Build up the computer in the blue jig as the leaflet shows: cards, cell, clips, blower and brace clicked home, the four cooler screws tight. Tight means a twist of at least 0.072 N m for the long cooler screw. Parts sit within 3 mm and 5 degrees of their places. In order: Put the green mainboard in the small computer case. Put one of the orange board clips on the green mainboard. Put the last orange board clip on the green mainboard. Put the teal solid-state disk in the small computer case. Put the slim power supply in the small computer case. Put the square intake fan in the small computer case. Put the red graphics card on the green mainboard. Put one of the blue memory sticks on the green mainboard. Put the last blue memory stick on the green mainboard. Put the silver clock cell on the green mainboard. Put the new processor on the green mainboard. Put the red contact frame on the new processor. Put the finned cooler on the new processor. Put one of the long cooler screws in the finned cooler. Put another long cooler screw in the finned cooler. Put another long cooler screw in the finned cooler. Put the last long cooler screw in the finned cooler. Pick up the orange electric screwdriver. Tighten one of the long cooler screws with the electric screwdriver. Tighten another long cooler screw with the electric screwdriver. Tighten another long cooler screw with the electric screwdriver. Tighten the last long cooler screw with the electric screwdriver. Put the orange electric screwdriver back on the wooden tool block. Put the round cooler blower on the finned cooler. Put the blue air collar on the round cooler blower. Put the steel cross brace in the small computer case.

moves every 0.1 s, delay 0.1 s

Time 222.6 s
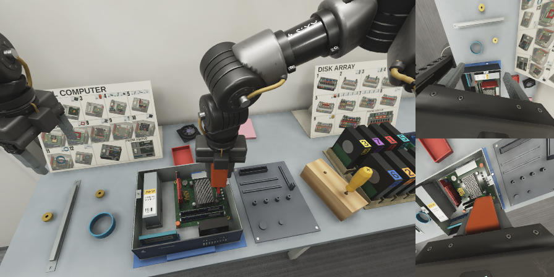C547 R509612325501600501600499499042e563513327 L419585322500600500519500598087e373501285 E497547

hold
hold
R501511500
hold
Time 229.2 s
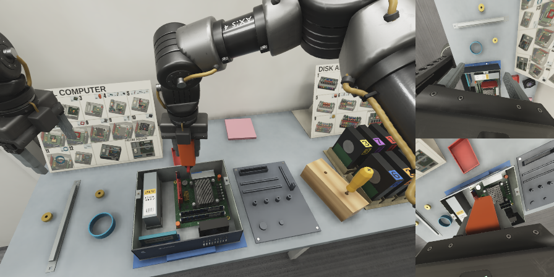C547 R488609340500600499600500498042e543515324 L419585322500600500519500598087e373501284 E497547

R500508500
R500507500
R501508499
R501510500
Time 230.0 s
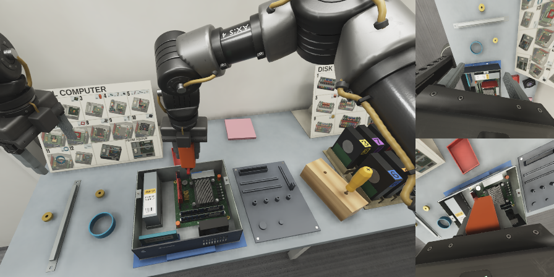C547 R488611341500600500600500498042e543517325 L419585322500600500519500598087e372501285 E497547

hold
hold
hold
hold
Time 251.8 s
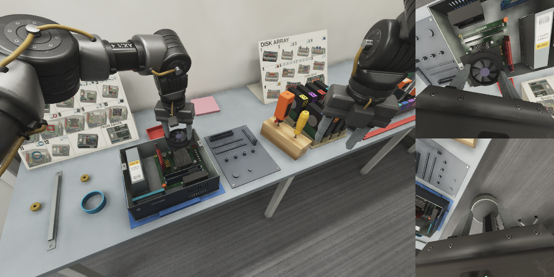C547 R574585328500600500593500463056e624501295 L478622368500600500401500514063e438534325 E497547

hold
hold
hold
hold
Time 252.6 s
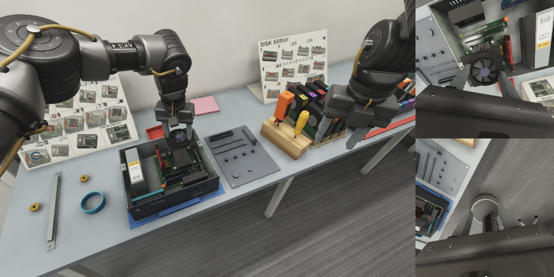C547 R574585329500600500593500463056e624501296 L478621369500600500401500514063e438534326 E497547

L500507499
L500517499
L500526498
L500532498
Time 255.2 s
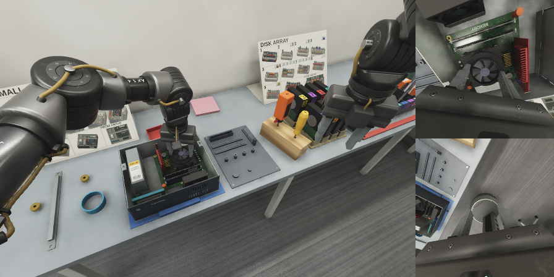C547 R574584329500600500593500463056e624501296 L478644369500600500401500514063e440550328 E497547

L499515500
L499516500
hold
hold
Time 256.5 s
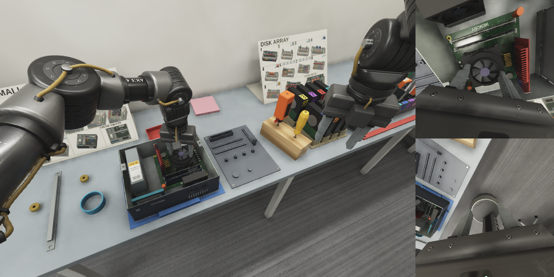C547 R574584329500600500593500463056e624501295 L478644368500600500401500514063e439549327 E497547

L500497500500501500507
hold
hold
L500500500500500500500
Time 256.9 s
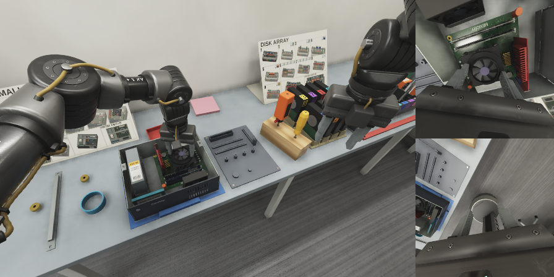C547 R574584329500600500593500463056e624501296 L478643368500600500401500514070e439549327 E497547

L500496500
L499491500
L497482498
L492474495500501500514
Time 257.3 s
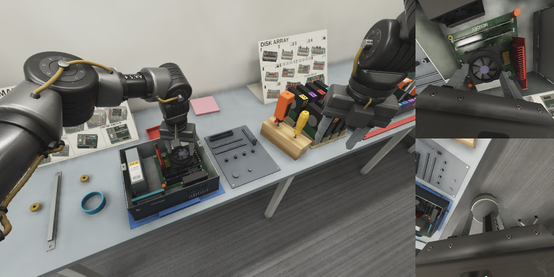C547 R574584329500600500593500463056e624501296 L478640368500600500401500514070e439548327 E497547

L481472489500502500500
L470475483500503500500
L459482477500504500500
L453489473499505500500e444484488
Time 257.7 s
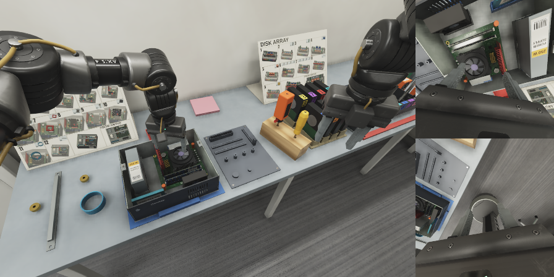C547 R574585329500600500593500463056e624501296 L466629361500600501402500518084e421537325 E497547

L451495472499505500500
L451498472499505500500
L451500472499505500500
L451502472499505500500
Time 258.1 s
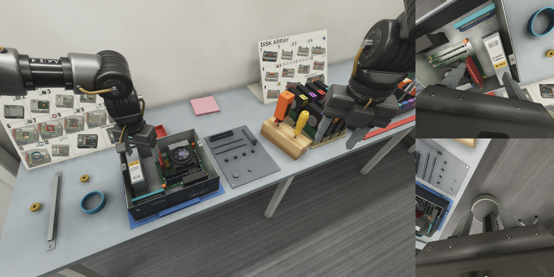C547 R574585329500600500593500463056e624501296 L445627350500600500403500526084e398534318 E497547

L451504472500505500500
L451506472500505500500
L451509471500505500500e458501470
L453513473499505500500
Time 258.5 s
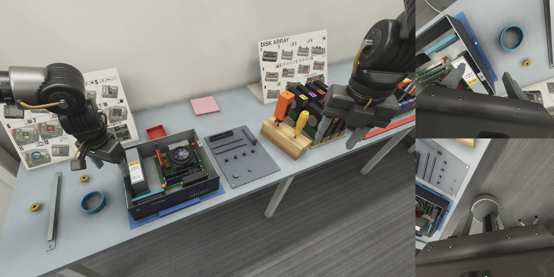C547 R574584329500600500593500463056e625501296 L427629339500600501405500532084e383535310 E497547

L457521475499505500500
L462528478500504500500
L473533484
L485532492500501501500
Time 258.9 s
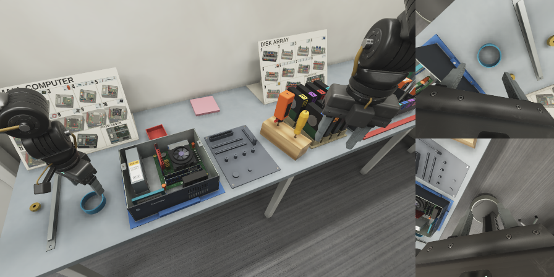C547 R574584329500600500593500463056e625501296 L409639329501600500408500538084e368539298 E497547

L495523497
L499513499
L501505500500500500500
hold
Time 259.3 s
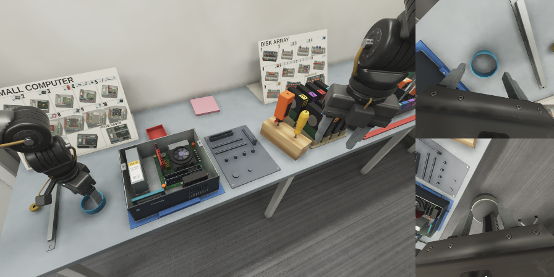C547 R574584329500600500593500463056e624501295 L406648328500600500408500539084e366546296 E497547

L500500500
hold
hold
hold
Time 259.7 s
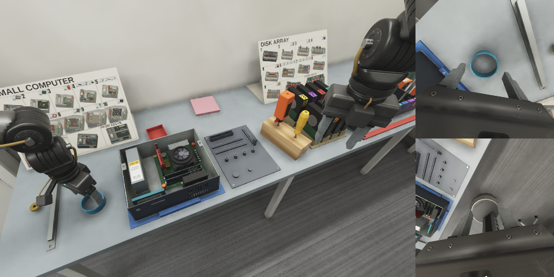C547 R574584329500600500593500463056e625501296 L407648328500600500408500539084e366546296 E497547

L500502500
L500505500
L500511499
L500516499
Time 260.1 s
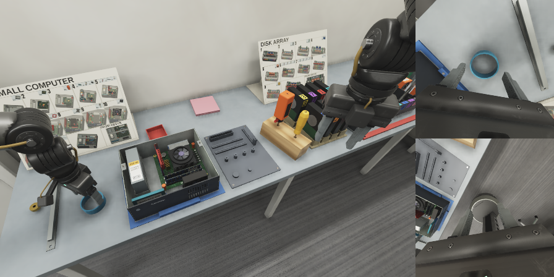C547 R574584329500600500593500463056e624501296 L407649328500600500408500539084e366546297 E497547

L500518500
L501517500
L500512500
L500507499
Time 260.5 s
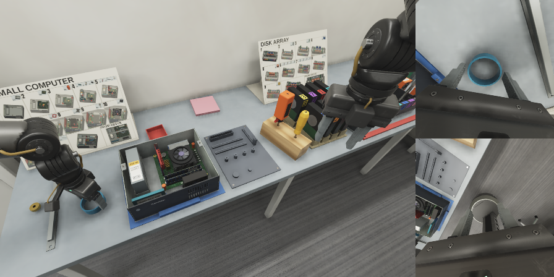C547 R574584329500600500593500463056e624501295 L407657328500600500408500539084e367551298 E497547

L500503500
hold
hold
L500500500500500500481
hold
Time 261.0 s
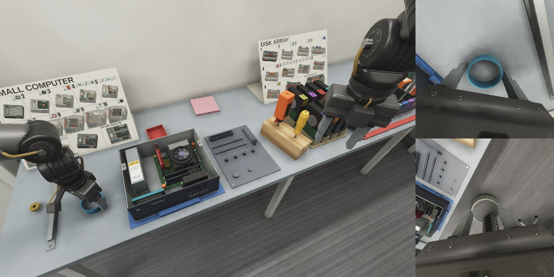C547 R574584329500600500593500463056e624501296 L407658328500600500408500539082e368552298 E497547

hold
hold
hold
L500499500500500500492
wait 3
L500497500
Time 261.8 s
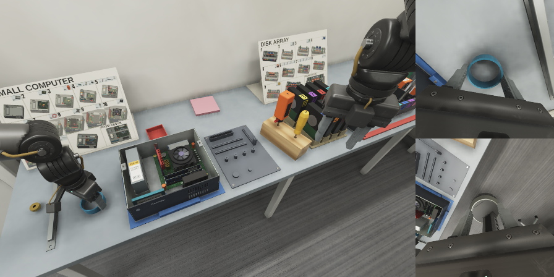C547 R574584329500600500593500463056e624501296 L407658328500600500408500539071e368552298 E497547

L500491500e500491501
L502479500
L505466502500501500500
L511457506
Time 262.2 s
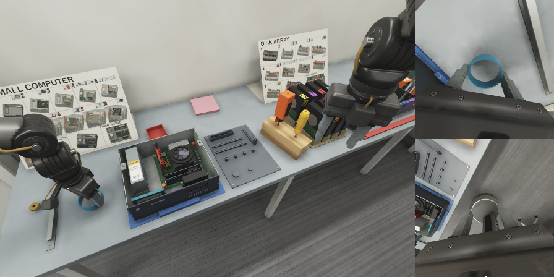C547 R574584329500600500593500463056e625501295 L408649328500600500408500539071e367546297 E497547

L517454510500502500500
L524456513499503500500
L530461517499503500500
L536470521500504500500e530478523
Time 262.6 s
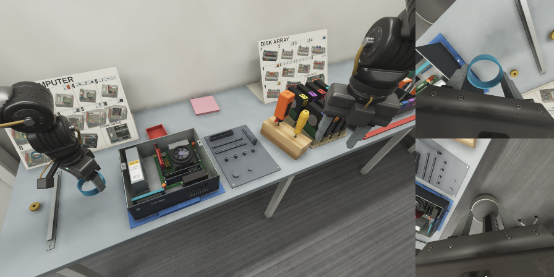C547 R574584329500600500593500463056e625501296 L415632333500600500409500542071e370537300 E497547

L541478524500504500500
L545486525500505500500
L547491526500505500500
L548496527500505500500
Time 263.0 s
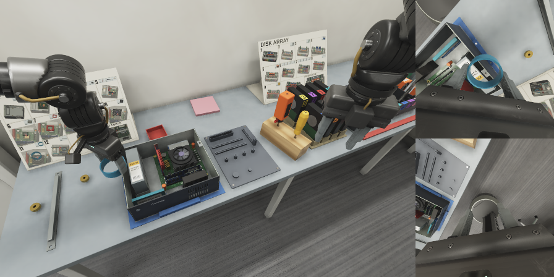C547 R574585329500600500593500463056e624501296 L433624343500600500412500548071e385531310 E497547

L548498527500505500500
L548501527501505499500
L548502528501505499500e551502518
L547505527501505500500
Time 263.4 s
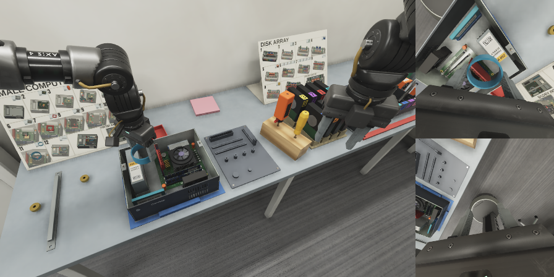C547 R574585329500600500593500463056e624501296 L454624354500600500416500554071e405531320 E497547

L546507526501505500500
L543513524500504500500
L537517522500504500500
L525522515501503500500
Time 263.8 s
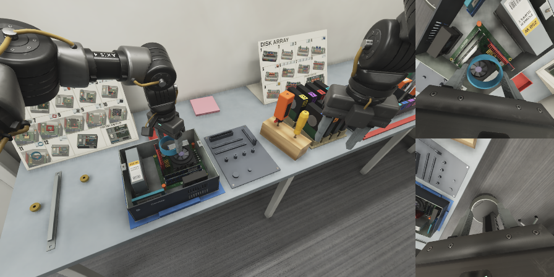C547 R574585329500600500593500463056e624501296 L475629366500600499420501560071e434537327 E497547

L512524508
L504519503
L500512500
hold
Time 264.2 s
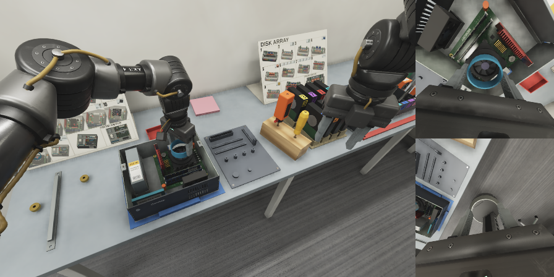C547 R574584329500600500593500463056e625501296 L478637368500600500421500561071e439543327 E497547

hold
hold
hold
hold
L499503500
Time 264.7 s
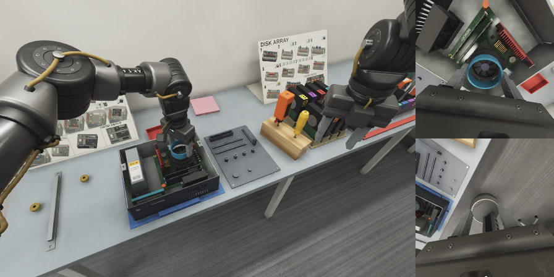C547 R574585329500600500593500463056e624501296 L478637368500600500421500561071e439543327 E497547

L500507500
L500509500
L500509501
L500508501
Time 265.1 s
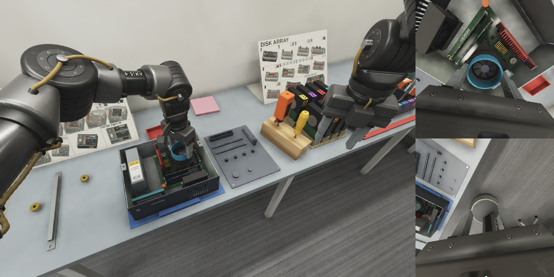C547 R574585329500600500593500463056e624501296 L478640368500600500421500561071e439546327 E497547

L500506500
L500503499
hold
L500502500
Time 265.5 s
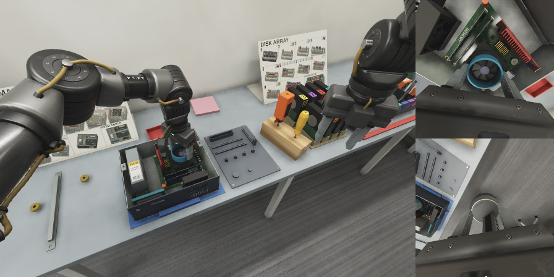C547 R574584329500600500593500463056e624501296 L478642368500600500421500561071e440547327 E497547

hold
hold
L500502500500500500510
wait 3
L500499500
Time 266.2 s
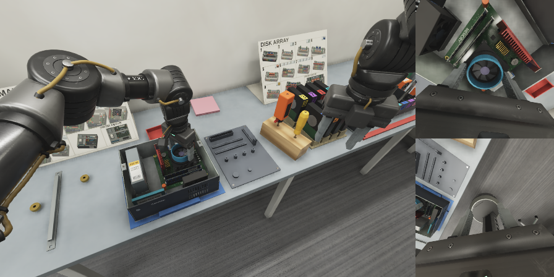C547 R574585329500600500593500463056e624501296 L478643368500600500421500561081e440547327 E497547

L500496500
L499491500
L499483499
L498476499
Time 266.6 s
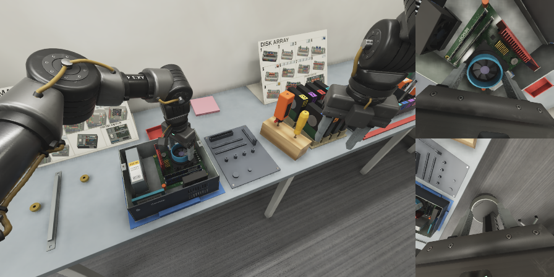C547 R574584329500600500593500463056e624501296 L478641368500600500421500561081e440546327 E497547

L488475495500497500500
L475479489500493500460
L461484485500489500460
L453488482499487500460
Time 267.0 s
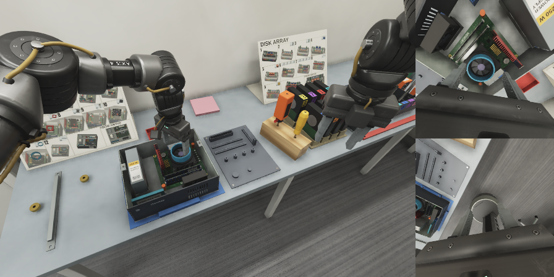C547 R574585329500600500593500463056e624501296 L473632366500600501418499557081e431539327 E497547

L449491480499486499464e444490488
L449493479500485500500
L449495478500485500500
L450496479499486500500
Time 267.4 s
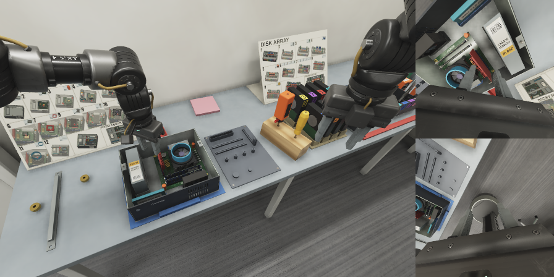C547 R574584329500600500593500463056e625501296 L452627358500600501408500539033e409535322 E497547

L449498479499486500500
L449500479499485500500
L448502479500485500500
L449503479500485500500e461500472
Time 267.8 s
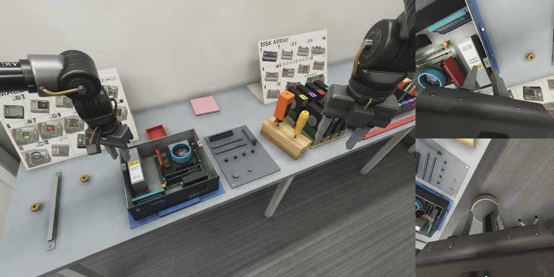C547 R574584329500600500593500463056e625501296 L431626349500600500402500519032e387535313 E497547

L449505479500486500500
L450506480499486500500
L450508480499486500500
L450510480500486501500
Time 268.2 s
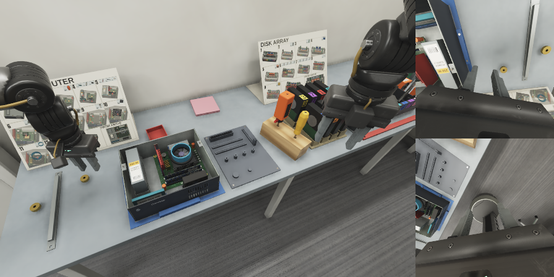C547 R574585329500600500593500463056e625501296 L409629341501600500400501497032e370536300 E497547

L450512479500486501500
L451513479500486500500
L454514481500486500500
L460516484500488500500
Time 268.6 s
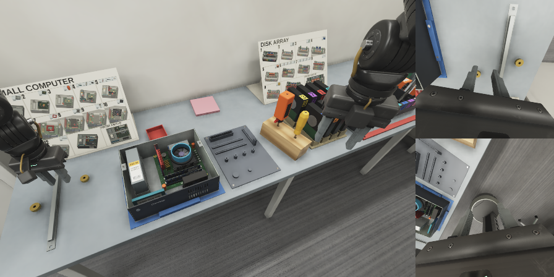C547 R574585329500600500593500463056e625501296 L387633332501600500403501476032e357541285 E497547

L472520489500492501500e491509485
L484521494500496501500e497507495
L493516498
L499510499500499500500
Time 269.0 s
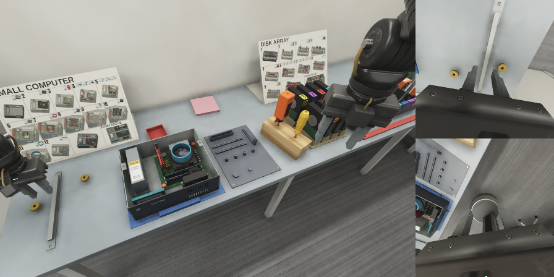C547 R574584329500600500593500463056e625501296 L375641327500600500407500464032e353544278 E497547

L501505500
L500501500500500500500
hold
hold
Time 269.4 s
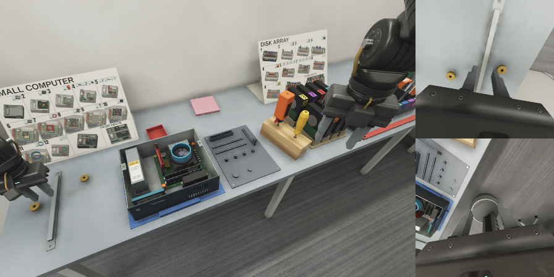C547 R574584329500600500593500463056e625501296 L374644327500600500407500463032e353546278 E497547

hold
L501504500
L501509499
L500516498
L500521498500499500500
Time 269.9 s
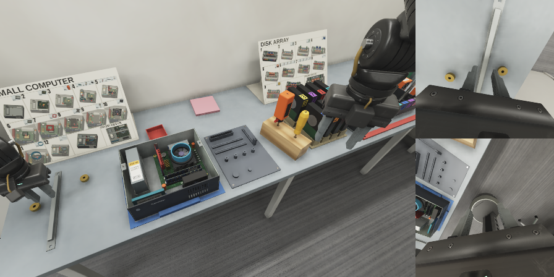C547 R574584329500600500593500463056e624501296 L374647327500600500407500463032e353547278 E497547

L500524499
L500524499
L500518499
L501512500
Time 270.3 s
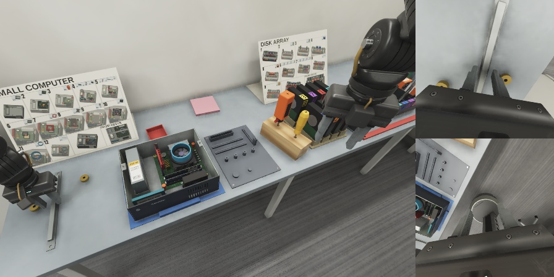C547 R574584329500600500593500463056e625501295 L374656326500600500407500463032e354552280 E497547

hold
hold
hold
L500500499500500500468
hold
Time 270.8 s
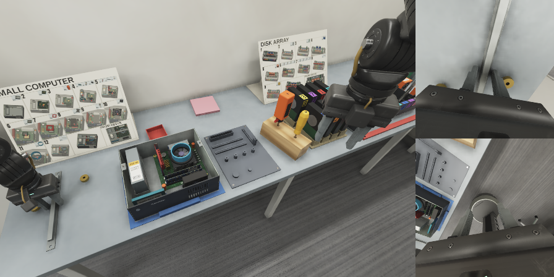C547 R574584329500600500593500463056e624501296 L374659326500600500407500463032e355553281 E497547

hold
hold
hold
hold
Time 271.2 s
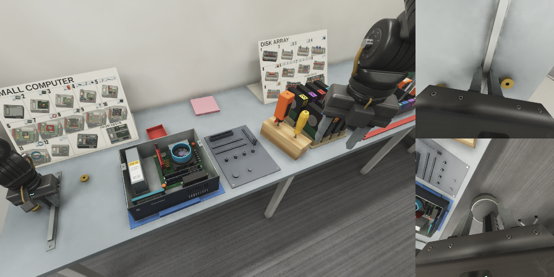C547 R574584329500600500593500463056e625501296 L374659326500600500407500463013e355553281 E497547

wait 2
L500497500
L500492501
L503484502500502500500
L509477503500505500500
L519473508500509500500e505484508
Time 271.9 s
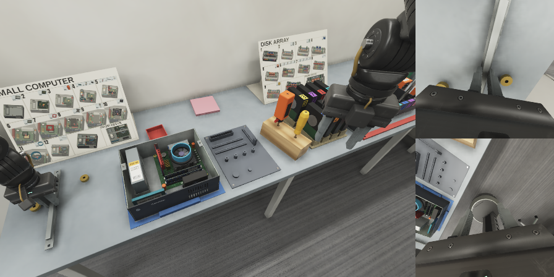C547 R574584329500600500593500463056e625501295 L375654327500600500407500465013e354550280 E497547

L529471512500514500500e509482515
L535472514500517500500e512483519
L537473515500518500500e516484522
L538475516500519500500
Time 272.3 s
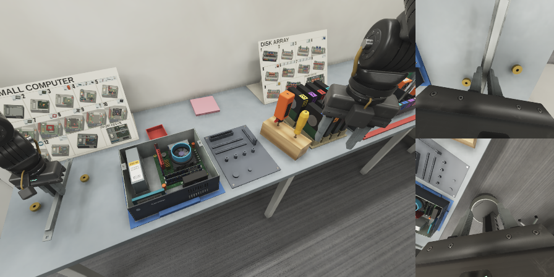C547 R574585329500600500593500463056e624502296 L388643332500600500401500485013e359544288 E497547

L538476515499520500500
L539477516500520500500
L540479516500520500500
L541480516500520500500
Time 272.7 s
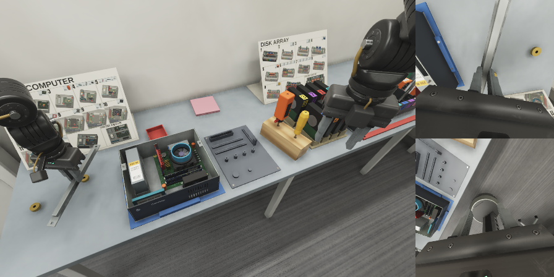C547 R574584329500600500593500463056e625501296 L404633338500600500401500514013e369537298 E497547

L542482517500520500500
L543484518500521500500e533485525
L542487517500521500500
L544489517500522499500
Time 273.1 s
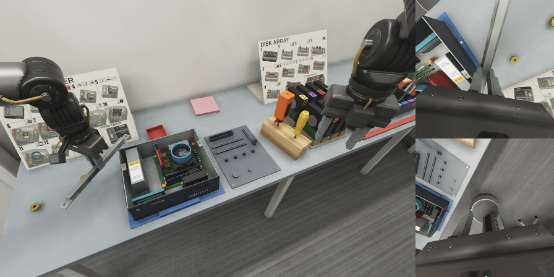C547 R574584329500600500593500463056e625501296 L420626344500600500408500540013e379533307 E497547

L544492518500522499500
L544495518500522500500
L544497518501522500500
L544499518501522500500
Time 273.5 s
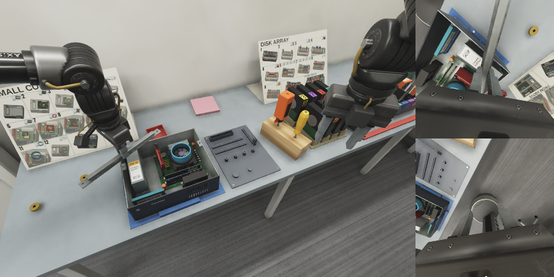C547 R574584329500600500593500463056e625501296 L438623352500600500426500567013e395530316 E497547

L544500517500522500500
L541504516500520500500
L535507514500518499500
L523513510500512499500e527506507
